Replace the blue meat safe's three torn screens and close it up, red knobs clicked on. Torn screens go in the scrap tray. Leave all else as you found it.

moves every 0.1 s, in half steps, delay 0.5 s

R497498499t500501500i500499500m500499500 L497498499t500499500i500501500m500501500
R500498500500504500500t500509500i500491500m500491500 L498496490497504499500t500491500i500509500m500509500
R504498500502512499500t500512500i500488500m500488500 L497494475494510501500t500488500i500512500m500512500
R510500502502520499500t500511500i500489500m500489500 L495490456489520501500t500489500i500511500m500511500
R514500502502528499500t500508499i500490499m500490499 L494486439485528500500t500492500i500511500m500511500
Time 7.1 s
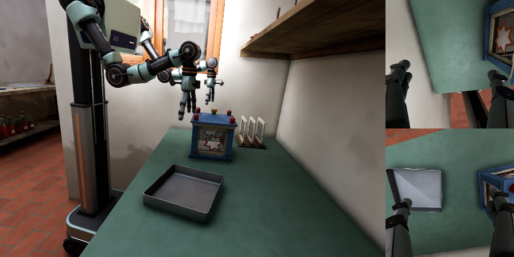C517 R496548452500600500527500596126t500425646i512574647m488574647e423517471 L530552576500600500473500404126t500575645i512426647m488426647e455517594

R519498502503534496500t500507500i500489500m500489500 L493484428483532501500t500493500i500511500m500511500
R521500501503536496500t500506500i500489500m500489500 L493482424483532501500t500494500i500511500m500511500
R521502501504536498500t500506500i500488500m500488500 L491482423481534502500t500494500i500511500m500511500
R520500504504536498500t500507500i500489500m500489500 L489482424481534502500t500494500i500511500m500511500
R517500503504536498500t500508500i500489500m500489500 L487484429483532501500t500493500i500511500m500511500
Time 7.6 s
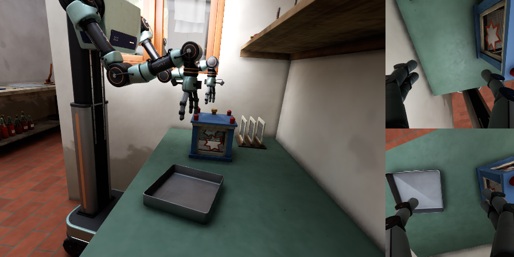C517 R498548453500600501537499593106t500437646i512561647m488561647e424516471 L529551569499600494463494407107t500563646i512439647m488439647e455516592

R518500505504534498500t500508500i500488500m500488500 L486482432482530500500t500492500i500511500m500511500
R513500505504528498500t500509500i500488500m500488500 L486484442485526500500t500491500i500512500m500512500
R509500505501520497500t500509500i500488500m500488500 L489488457489520501500t500491500i500511500m500511500
R504500503501512497500t500509500i500495500m500495500 L493492477494510501500t500491500i500505500m500505500
Rt500511500i500495500m500495500 L496496491496504500500t500491500i500504500m500504500
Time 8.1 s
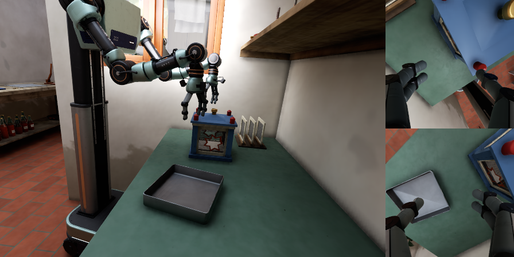C517 R504549453503600503566496575080t500447646i512544647m488544647e428513470 L527547548493597479437479426081t500553646i512455647m488455647e457514581

R496498502500500500500t500512500 Lt500489500
Rt500504499i500495499m500495499 Lt500495499i500507499m500507499
Rt500516495i500486496m500486496 Lt500483495i500515496m500515496
R497498499t500505499i500496499m500496499 Lt500495499i500503499m500503499
Rt500516496i500490497m500490497 L496498502t500499501i500496501m500496501
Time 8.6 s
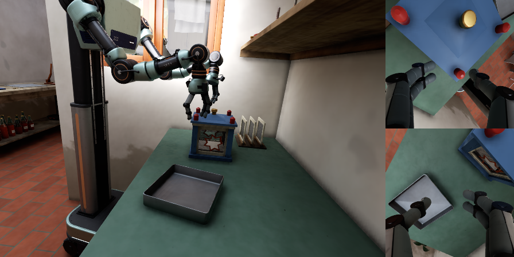C517 R508550454505600505580493560053t500460646i512530647m488530647e430512470 L525544536488595471425472441055t500540646i512469647m488469647e458512574

R496496500t500496502i500507502m500507502 L496496502t500505502i500492502m500492502
R496496500 L496496502
hold
hold
hold
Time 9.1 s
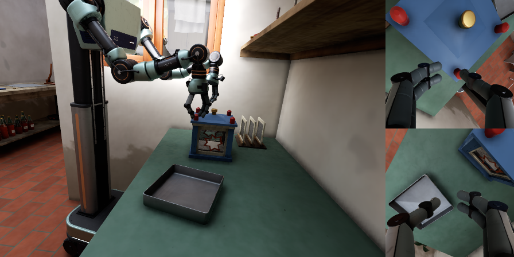C517 R507550454505600505580494560028t500476644i512520645m488520645e430512470 L525544536488595470424472441031t500526644i512478645m488478645e458512575

B501500502
B505500513
B512499530
B518498546
B521498552
B520499548
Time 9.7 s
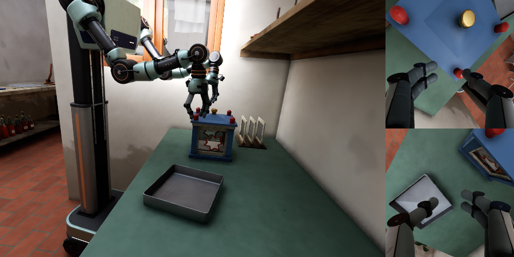C517 R507549454505600505580494560037t500472645i512527647m488527647e430512470 L525544536488595470424472441041t500530645i512472647m488472647e458513575

B514500533
B506500516
hold
hold
hold
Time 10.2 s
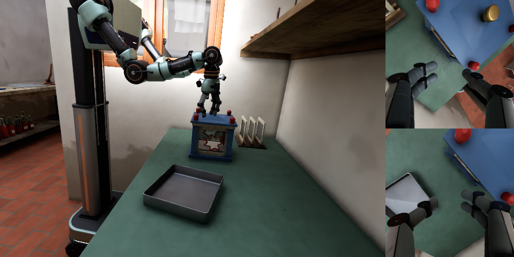C517 R523549468504600505572493570038t500472645i512527647m488527647e444512474 L530544551492595469432472432041t500530645i512471647m488471647e460512582

hold
hold
hold
hold
hold
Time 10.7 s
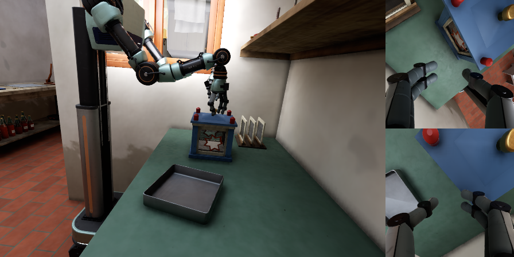C517 R530549476504600505567494574038t500472645i512527647m488527647e451512478 L532544560494595468436472428041t500530645i512471647m488471647e460513586

R494496500
R498498500 L498498499
R505498503502508500500 L502500491495506497500
R507498504502516501500 L505498480490512494500
R512496507504524501500 L506498467485518489500
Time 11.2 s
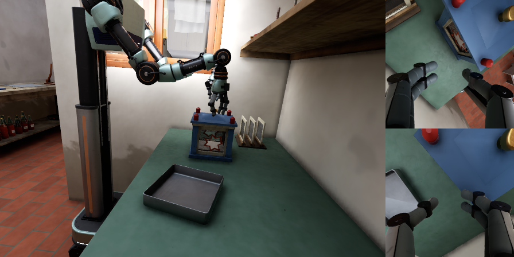C517 R531550476503600505567494574038t500472645i512527647m488527647e451512477 L533544560494595468436472428041t500530645i512471647m488471647e460513586

R515494511506530500500 L506496459482524486500
R517492510506536500500 L505496453480528485500
R517494510504538501500 L506496451478528485500
R517494510505536503500 L505498449478528485500
R519494510507536502500 L505498449478528485500
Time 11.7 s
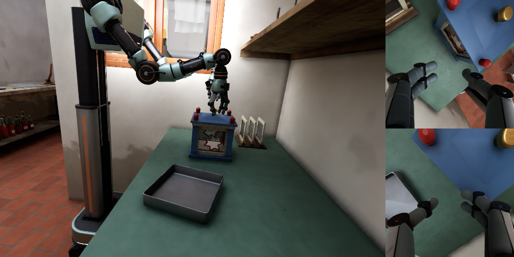C517 R531549476503600506571493570038t500472645i512527647m488527647e452511477 L533544558494594465433471432041t500530645i512471647m488471647e460512585

R518494508507538502500 L504500451478528485500
R517496508505538503500 L504500451476528486500
R517496508505536503500 L500500451476528486500
R515494511505536503500 L498502453476528486500
R515496511505536503500 L495502456477528483500
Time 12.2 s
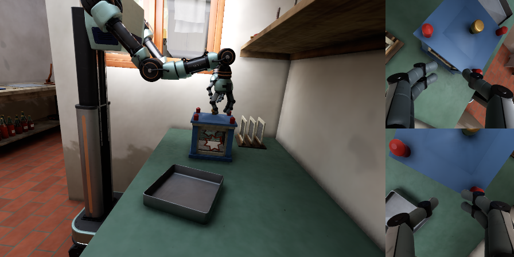C517 R536548479504599510590492543038t500472645i512527647m488527647e456508477 L536544545496586449415470457041t500530645i512471647m488471647e461512583

R515496511507536502500 L493500456477528483500
R515498509507536502500 L490500459478526485500
R514498507505538503500 L486500462478526485500
R512498507505538503500 L483498465479526483500
R510498506505536503500 L484498469481524484500
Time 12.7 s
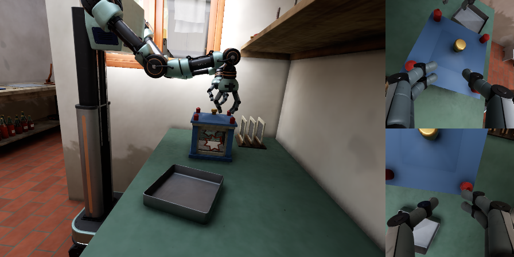C517 R542548481505599513599493509038t500472645i512527647m488527647e460504477 L537544531490574433404476487041t500530645i512471647m488471647e463509581

R512498505504534501500 L485500475484518488500
R509502504504532501500 L487502483489512490500
R507504502504526501500 L492502492495506495500
R504504501502518501500
R500502500502508500500
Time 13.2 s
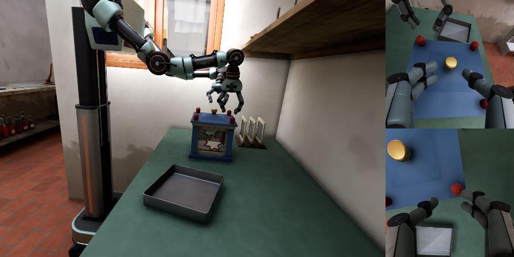C517 R546548484507598516597497474038t500472645i512527647m488527647e463501477 L534544520482561423402492516041t500530645i512471647m488471647e465507578

hold
hold
R496498501500500500500
R496500501t500503500i500496500m500496500 L496500499t500497500i500503500m500503500
R499510502t500504499i500496499m500496499 L497510495t500491498i500507499m500507499
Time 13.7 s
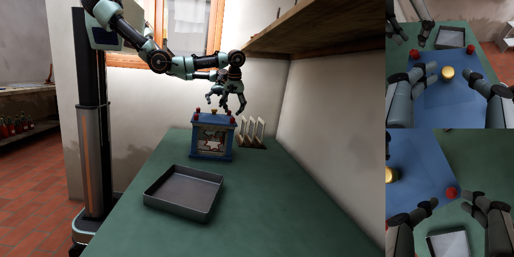C517 R550549485510598517587500450038t500472645i512527647m488527647e464499477 L532545515478556420404500526041t500530645i512471647m488471647e466506577

R501524504t500516495i500487496m500487496 L495520489t500497500i500503500m500503500
R501532504t500503499i500497499m500497499 L495524487500502500500t500490497i500508498m500508498
R501534504t500512497i500490498m500490498 L494528485t500498501i500503500m500503500
R499530504t500497503i500502502m500502502 L495526487t500497501i500504500m500504500
R499524504t500499503i500499502m500499502 L493520489t500499502i500503501m500503501
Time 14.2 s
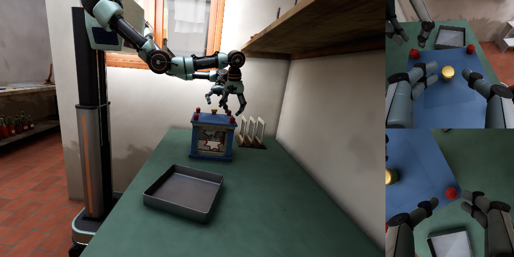C517 R550549485511598518586500449035t500473645i512525647m488525647e464500477 L532546515478556420403500526039t500529645i512473647m488473647e466506577

R497516503t500499501i500501501m500500501 L494512493t500497501i500503501m500499501
R498506500t500503499i500498499 Lt500499500i500500501m500501500
Rt500506498i500495499m500495499 Lt500486494i500512496m500510496
Rt500506499i500495499m500495499 Lt500472486i500522490m500521491
Rt500506498i500495499 Lt500471485i500524489m500522491
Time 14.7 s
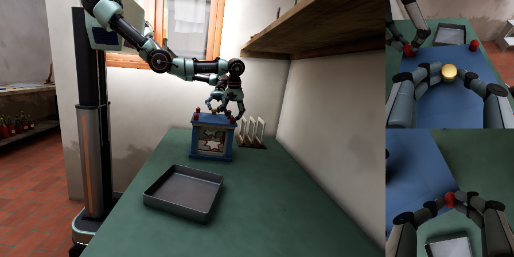C517 R551557486511598518586500449019t500482644i512518645m488518645e464499477 L531553512478556420404500527026t500522645i512479646m488478646e468504575

Rt500507497i500493498m500495498 L497496503i500524489m500520492
Rt500509497m500494498 Lt500470483i500527488m500522491
Ri500492498m500493498 Lt500467480i500529486m500524489
Rt500510497
Rt500511496i500491497m500492497 Lt500467481
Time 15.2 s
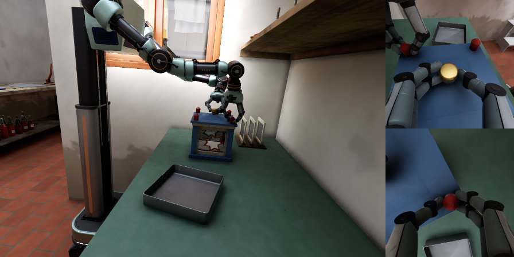C517 R551560486511598518586500449016t500483645i512517646m488516646e464499477 L531554511477556420404500527021t500519645i512480646m488482645e468503575

R497496503t500512495i500490496m500491497 Li500530486
Rt500513495i500489496
hold
Rt500515494i500488496m500490496
hold
Rt500516493i500487495m500488495
L499502502
Rt500517492i500485494m500487495 L499512502
R499490502 L497516503
R499482502t500518491i500484493m500485494 Li500530485m500523490
R498476500
R498478500t500519491i500482493m500484494
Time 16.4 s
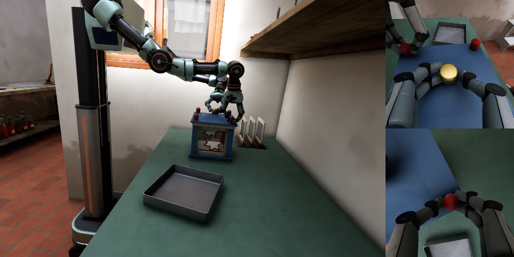C517 R551560486511598518586500449014t500484645i512516646m488515646e464499477 L531554511477556420404500527020t500518644i512480646m488482645e468504575

R502476500t500520490m500483493
R502474500t500521490i500481493
R500478500
R500488500t500522488i500480491m500482492
hold
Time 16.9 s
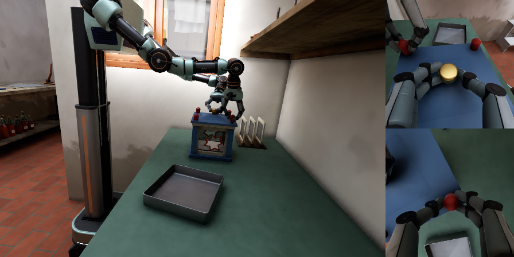C517 R550556486511598518586500449013t500485644i512516646m488515646e464499477 L531555511478555420404500527020t500518644i512480646m488482645e469502575

Rt500524488i500479491m500480492
Rt500524487i500478490m500480491
Rt500525487m500479491
Rt500525486i500477489m500479490 Lm500522491
R502502500
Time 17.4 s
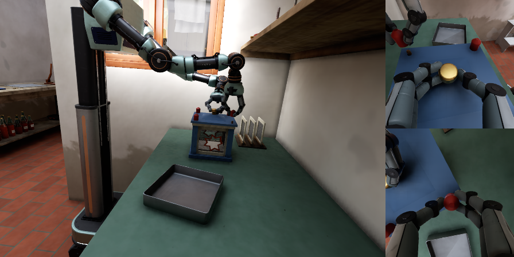C517 R550551486511598518586500449013t500485644i512516646m488515646e465498477 L531555511478555420404500527020t500518644i512480646m488482645e470502575

Rt500527485i500476488m500477489
R502502500
Rt500528484i500475488m500476489
hold
Rt500529483i500474487m500475488
R497490497501504504500
R492480492501510506500
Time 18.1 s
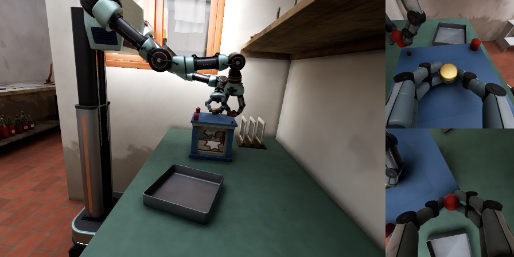C517 R551551486511598518586500449013t500485644i512516646m488515646e465498477 L531555511477555420404500527020t500518644i512480646m488482645e470502575

R480480485496516509500 Li500531484m500522492
R463492478487522514500
R448504474477522508500
R435516473471520501500
R427536465478522495500 Li500528487m500524489
R423556458490524492500
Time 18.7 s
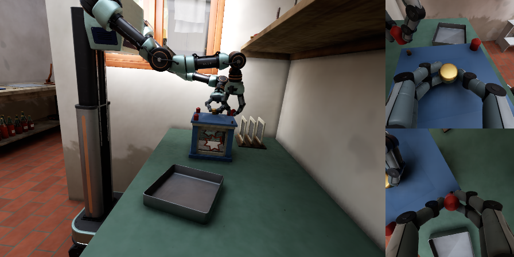C517 R550549485509598518584502446012t500485644i512515646m488515646e465498477 L531555511477555420404500527020t500518644i512480646m488482645e470502575

R437570454507526494500
R451580461520528497500
R467582467524528498500
R477584475527528499500
R484594486522524498500
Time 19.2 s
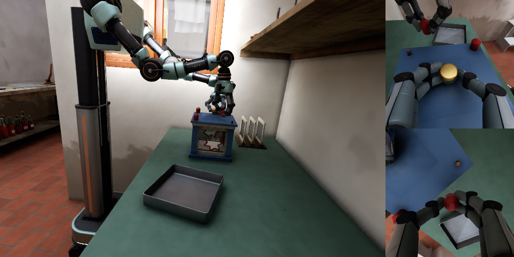C517 R535552477508600499572493430012t500485644i512515646m488515646e453511481 L531555511478555420404500527020t500518644i512480646m488482645e470502575

R490602494514518497500
R494606510500506494500
R496606526487492491500
R500590525486490493500
R499574513493494496500
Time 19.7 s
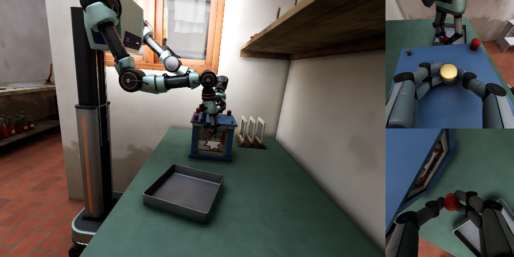C517 R522574468512599512551504414012t500485644i512515646m488515646e436521469 L531555511478555420404500527020t500518644i512480646m488483645e470502575

R500552502
R500532500t500525487i500477489m500479490
R500516500t500511496i500490497m500491497
R500506502t500499500i500501500m500501500
Rt500498500i500502500m500502500
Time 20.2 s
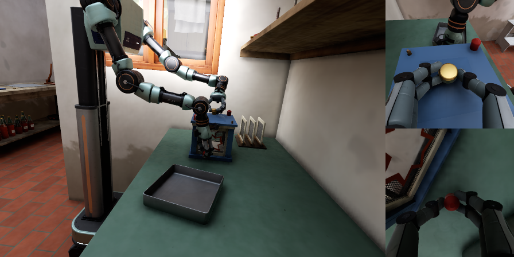C517 R521601471517598511548501412012t500485644i512515646m488515646e435522471 L531555511478555420404500527020t500518644i512480646m488483645e470502575

Rt500498500i500503500m500503500
Rt500497500i500503500m500504500
R500500500t500494500i500506500m500508500
Rt500493500m500509501
Rt500495501m500509501
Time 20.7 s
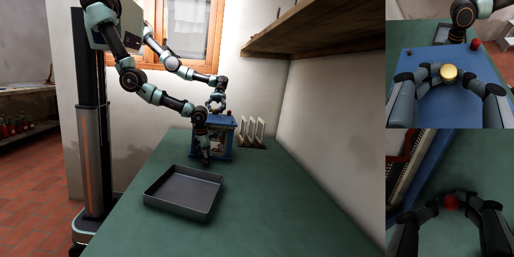C517 R521609471518598510549500413015t500484645i512516646m488515646e437521471 L531555511478555420404500527020t500518644i512480646m488483645e470502575

Rm500507501
hold
Rm500504501
hold
hold
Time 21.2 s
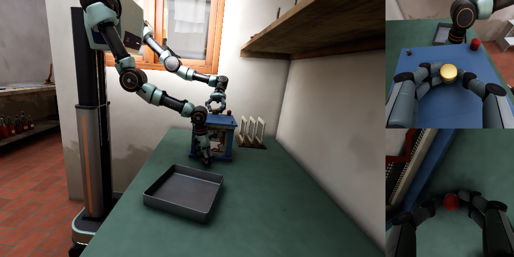C517 R521610471518598510549500413027t500477645i512522646m488521646e438521471 L531555511478555420404500527020t500518644i512480646m488483645e470502575

R500482498m500502501
R495458495t500497500i500503500m500504501
R486436485506496499500m500501500
R473426476512488497500m500499500
R467414477511480495500
R466406490509476496500
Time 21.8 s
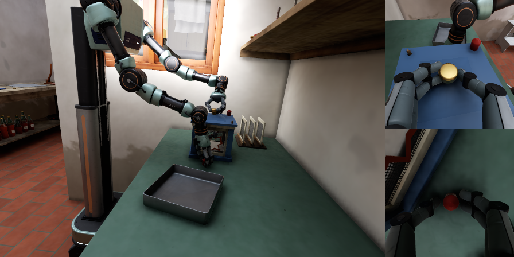C517 R521609471518598510549500413033t500475646i512524646m488527646e437521471 L531555511478555420404500527020t500518644i512480646m488483645e470502575

R468400504505474495500
R472402513501474496500
R474400519497476497500
R475404525497478497500
R478406535500478498500
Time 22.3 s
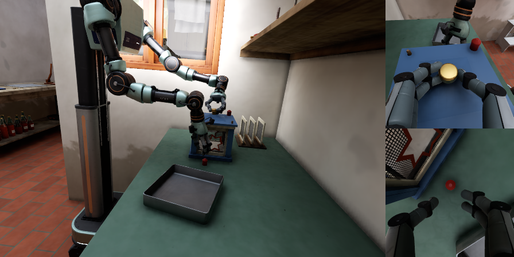C517 R515590467520596518558504419038t500472646i512527646m488528647e426525466 L531555511478555420404500527020t500518644i512480646m488483645e470502575

R481412546501478498500
R490428558503478497500
R499448568505478497500
R507476560506482499500
R511498543504488499500
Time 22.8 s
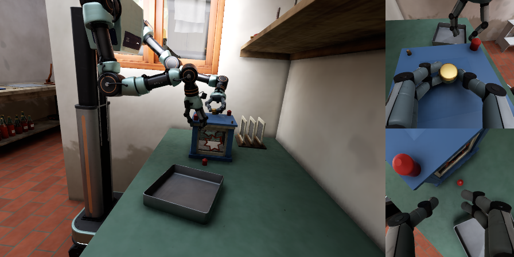C517 R507563471520596522575500434038t500472646i512527646m488527647e419527464 L531555511478555420404500527020t500518644i512480646m488483645e470501575

R509504520
hold
R500500500
hold
R500502500t500504500i500496500m500496500
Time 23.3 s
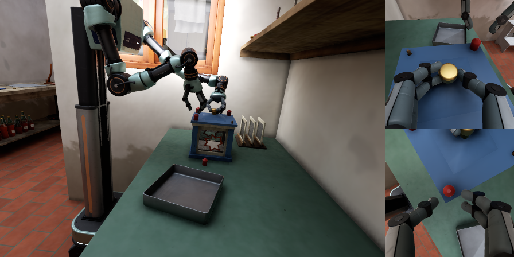C517 R505549486517594529586500448038t500472646i512527646m488527647e423526476 L531555511477555420404500527020t500518644i512480646m488483645e470501575

R502512501t500509497i500493498m500493498
R503524503t500503500i500497500m500496500
R501532504t500510497i500492498m500491498
R501534504t500518493i500486496m500485495
R503530503t500502501i500497501m500496500
R501524504i500500502m500499502
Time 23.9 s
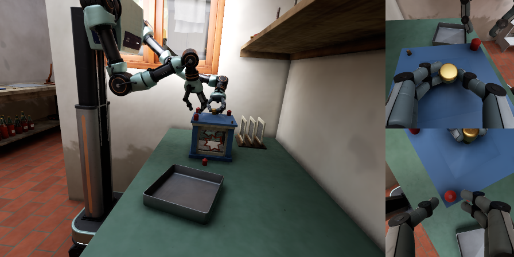C517 R506550488518594529586500449034t500474645i512525646m488525647e424526478 L531555511478555420404500527020t500518644i512480646m488483645e470502575

R503522503t500497502i500502501m500501501 L497516503
R502518501t500501500
Rt500506499i500496499m500498500
Rt500506498m500498500
Rt500507498i500495499
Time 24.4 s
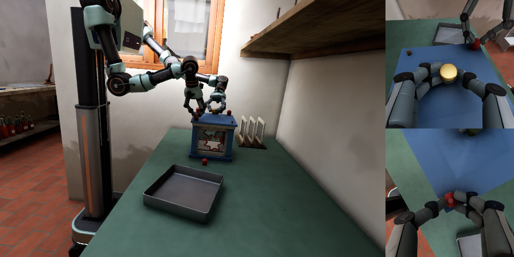C517 R506557489518594530586500449013t500486642i512516645m488516645e422527479 L531555511478555420404501527020t500518644i512480646m488482645e470501575

Rt500507498i500494499m500496499
Rt500508497i500493498m500495498
Rt500509497i500492498m500494499
R502498500t500510496i500492497m500494498
R502490500t500511496i500491497m500493498
R502482500t500512496i500490497
R502474500t500513495i500489496m500492497
